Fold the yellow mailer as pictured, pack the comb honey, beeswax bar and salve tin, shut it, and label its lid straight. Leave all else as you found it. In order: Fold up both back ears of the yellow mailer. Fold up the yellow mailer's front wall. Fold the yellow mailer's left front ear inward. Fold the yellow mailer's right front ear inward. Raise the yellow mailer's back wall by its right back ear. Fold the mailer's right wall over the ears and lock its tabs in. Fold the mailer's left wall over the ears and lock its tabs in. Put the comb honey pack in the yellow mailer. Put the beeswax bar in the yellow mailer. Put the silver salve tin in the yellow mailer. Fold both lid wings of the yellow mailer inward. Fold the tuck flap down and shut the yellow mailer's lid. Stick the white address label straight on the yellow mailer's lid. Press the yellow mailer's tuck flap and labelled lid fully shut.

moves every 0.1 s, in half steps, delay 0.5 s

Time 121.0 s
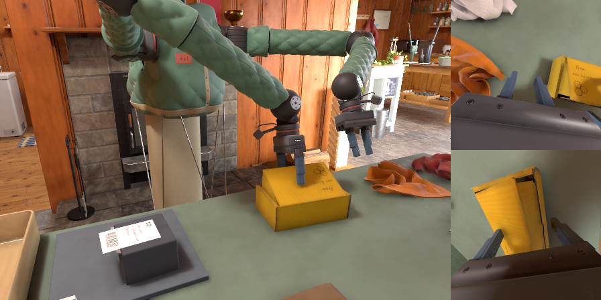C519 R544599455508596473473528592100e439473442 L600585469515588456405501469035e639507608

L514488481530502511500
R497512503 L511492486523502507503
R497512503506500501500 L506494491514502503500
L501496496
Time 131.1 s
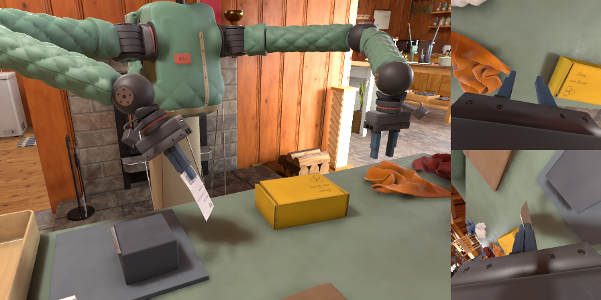C519 R481575409554582482418556513000e334489452 L607583459500600500404500473041e632501582

R576496547497536493500 L467490484508500502500
R576498547497538493500e618524467 L444486473510500502500
R576498547495538493500e629522471 L430482464511500505500
R577498550495538493500e634524476 L423478461515500505500
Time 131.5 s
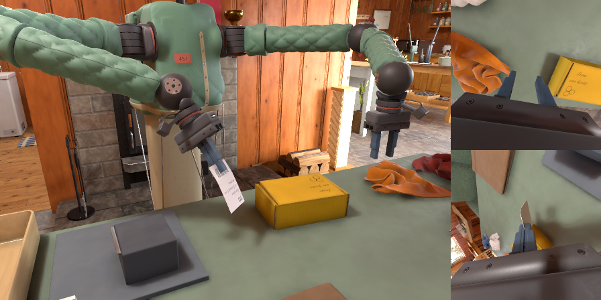C519 R497575419550580467427560533000e349491444 L607583459500600500404500473041e632501581

R575498549497538493500e634528484 L423480461516498503500
R573498549497536493500e633528490 L425480461516500503500e448502411
R575496551495536493500e638530497 L423478461515500505500e446500412
R571494548495536493500e634526505 L425474461513500505500e443496414
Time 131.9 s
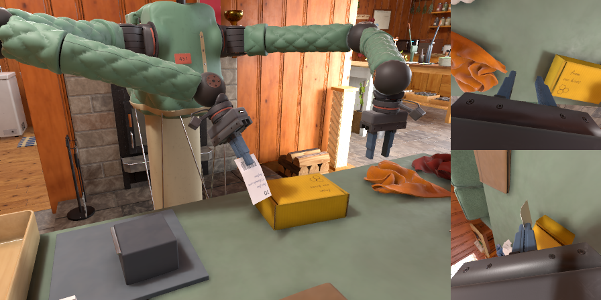C519 R513575428544576452442564550000e369495437 L601581456499600504404500473041e629500575

R565508547497534493500e628538512 L426486465514500503500
R548516533497524495500e595536513 L437482468512500503500
R523526517498512498500e552532507 L454486478508500502500
R505518507 L474490488504500501500
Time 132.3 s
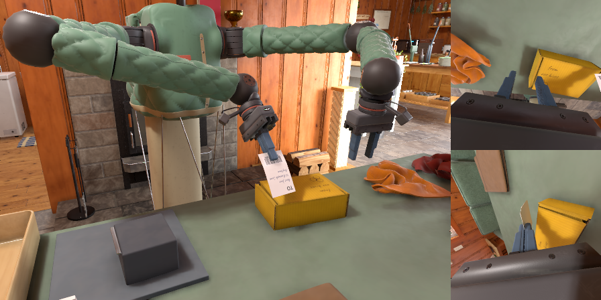C519 R530575438532573440460568562000e396500434 L585578447496599516404500472041e621500560

R499506504500502500500
R498492502
L499498504
hold
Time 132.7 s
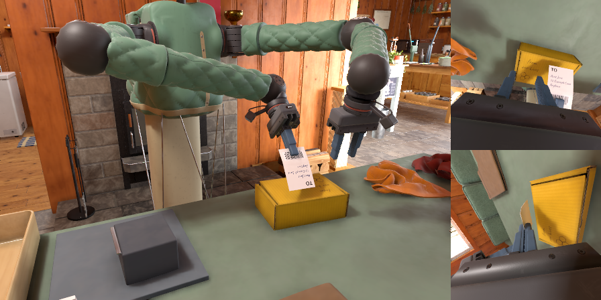C519 R544577447521571432479571567000e421505435 L571574439493597525404500472041e611497545

hold
R496500499
hold
hold
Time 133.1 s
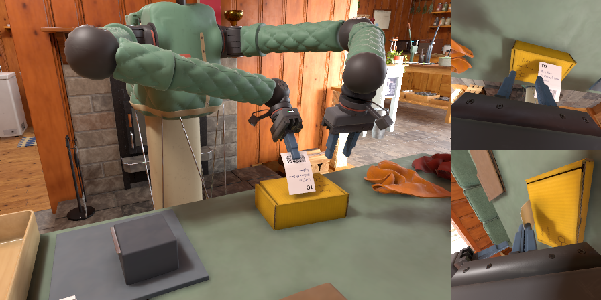C519 R544579447519570432481571568000e423506435 L568573438493596527404500472041e609498543

hold
R500508498500498498500 Le489504485
R503520497
R500526508
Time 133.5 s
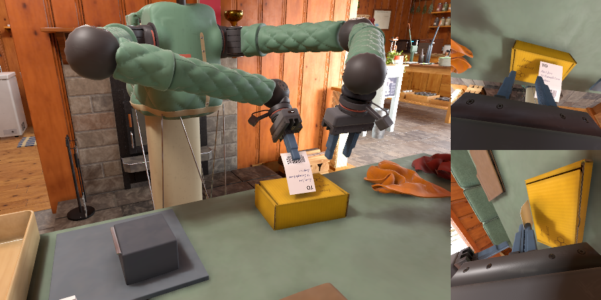C519 R544580447519570432480571568000e423507435 L568574438493596527404500472041e609498543

R495528521 L495502503
R492522527 L485506501
R491522525 L473516500
R491522523 L459526499
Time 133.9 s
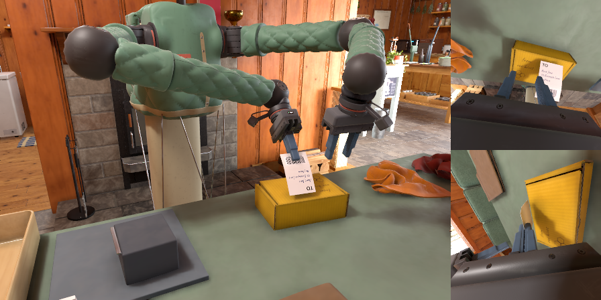C519 R544581447520571432480571568000e423507435 L568574438493596527404500472041e609498543

R494524519 L451532499
R495524515 L449536499
R495524511 L451536499
R496520509 L451536499e473526474
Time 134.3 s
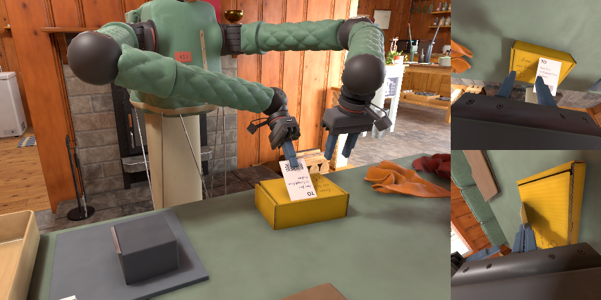C519 R544586450520570432480571568000e424510436 L567574438493596527404500472041e609498542

R498520510 L454538502
R498518508 L462538504
R499518506 L472544508
L483544511498498502500
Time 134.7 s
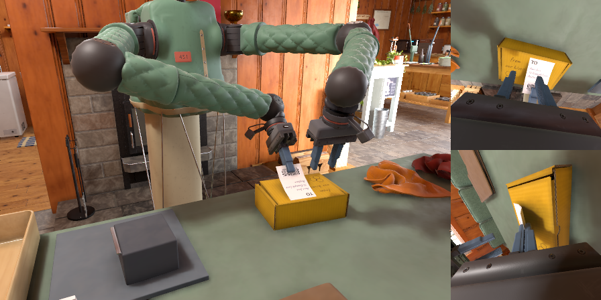C519 R543592454521570432480571568000e425514436 L558581437493596527404500472041e606502539

L493544513
L498534510e491526494
L497526505
L497518503
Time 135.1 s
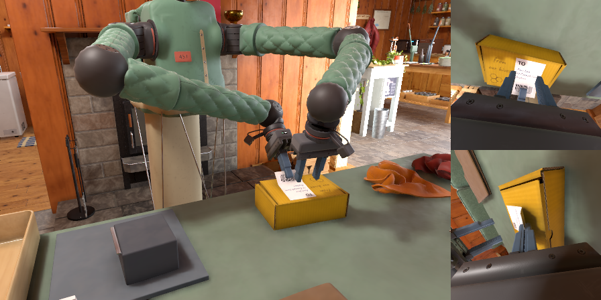C519 R542597455520570432480571568000e426517437 L549590437493596527404501472041e602506536

R498500502502500500513 L499514504
R500494502 L499514504
R499484504
R493466521
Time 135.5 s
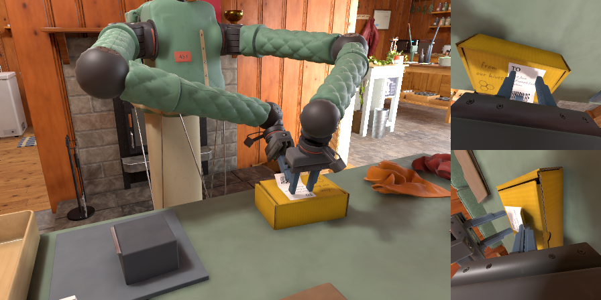C519 R542598455521570432480571567000e426518437 L546599439492596526404500472041e602511536

R481448539500500500519
R457438546
R433440526500500500513e453470490
R414452502e421466485 L500514502
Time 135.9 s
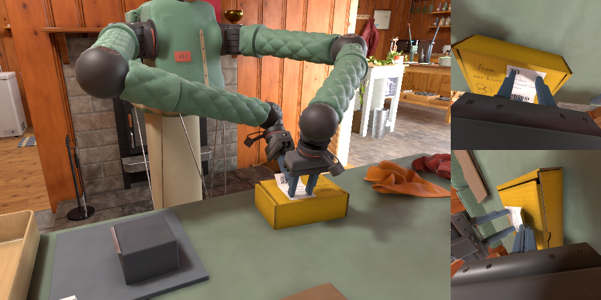C519 R542598455520570432480571567000e426518437 L546601439492596526404500472041e602512535

R402458489500502500509e406472488
R401462484e398474490
R407466486500500500503e397476494 L499512504
R425470488 L501502504e493508494
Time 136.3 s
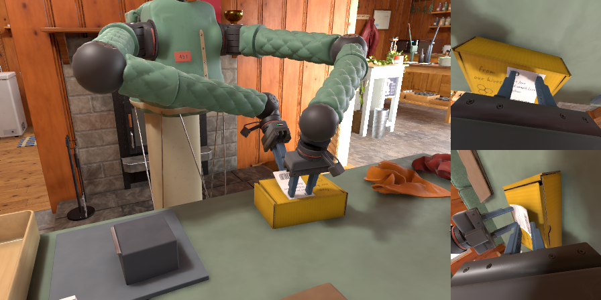C519 R538590461521570432480571568019e424514436 L546601439492596526404500471041e602512535

R448476493 L500492508498502500500e495498495
R474484496 L495484523490500498500e512488511
R491496504 L489484543483500494500
L489490551475500492500
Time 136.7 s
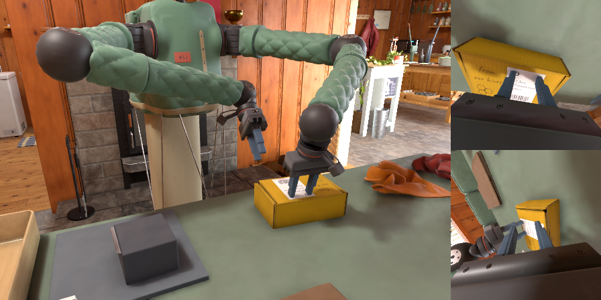C519 R519581460521570432481571568037e406507434 L546601439492596526404500472041e602512535

L487504548473500492500
L491518531482500496500
L495522511
L500520502
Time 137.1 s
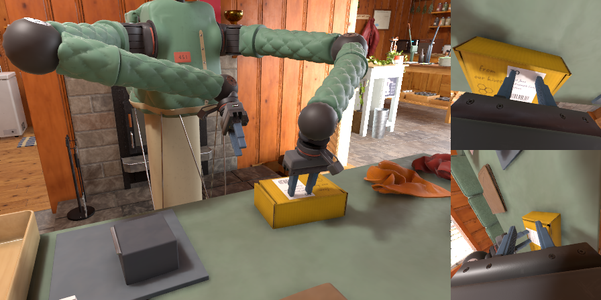C519 R507577457521570432480571568040e392503434 L546600440493597524404500472041e604511537

hold
L500510502
L499500504500500500500
L497492514492500498500
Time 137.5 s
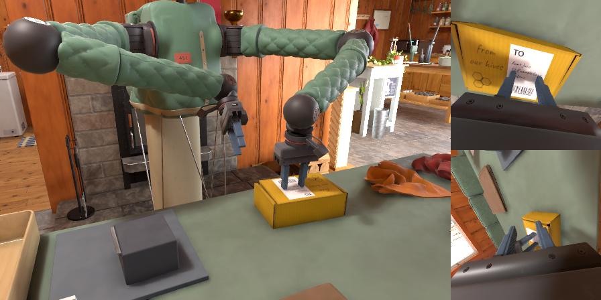C519 R507576458521570432481571568040e392503434 L543601449498600508404500472041e611508546

L492488525486500497500e513490517
R499494506e500506500 L489492541489500495500
L488504545
L491522533
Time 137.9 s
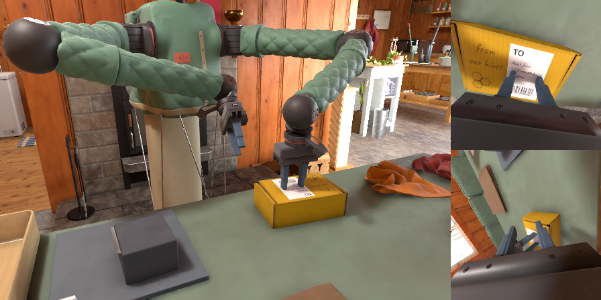C519 R507577458521570432481571568040e392503434 L543601449498600507404500472041e612509546

L497524512
L501528504
hold
L501528504
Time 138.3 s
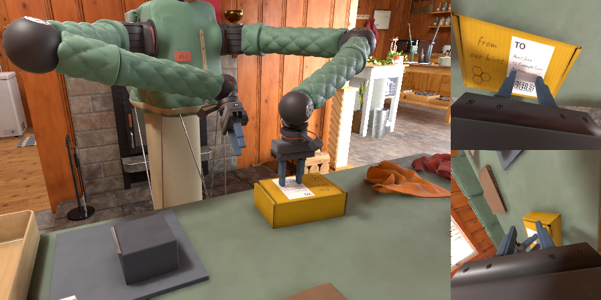C519 R508576458521570432481571568040e392503434 L542599453500600500404500472041e615506550

L501528504500500500500
hold
hold
hold
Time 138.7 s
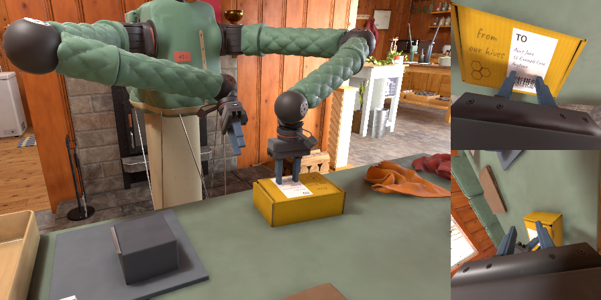C519 R507576458521570432481571568040e392504434 L541600457500600499404500472041e616507551

hold
R502496502
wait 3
L501512504e497504495
L501490504
L503456507
